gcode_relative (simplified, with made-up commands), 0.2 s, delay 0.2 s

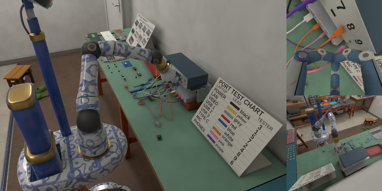R 599 185 978, 55 2 -84, 38 -89 23, 0, tips 0 -7 134, 6 4 131, -7 6 134. Base. Camera 28 -838 1722, 27 77 -57, 94 -35 -3

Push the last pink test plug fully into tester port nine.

G91 G1 X3.4 Y-1.1 Z-1.3 A-0.1 B0.3 C-0.3 S6.5
